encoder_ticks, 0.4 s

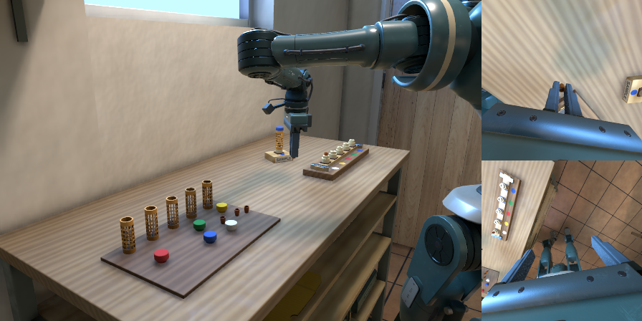R joints 115 35 -86 103 -65 103 -108, 399 -120 377, 0 0 -100, 0 -100 0, 110. L joints 68 84 -85 116 -100 76 -58, 355 390 93, 1 0 -100, 100 -4 1, 11. Torso joints 479. Base. Camera -690 648 392, 95 -9 -29, -10 -100 0
3362,2446,1070,3217,1308,3218,814,110,2820,3001,1085,3371,913,2910,1383,11,479,0,0,2048

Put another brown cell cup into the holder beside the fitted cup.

3362,2446,1070,3217,1308,3218,814,110,2884,2792,1071,3295,905,2977,1455,9,479,0,0,2048
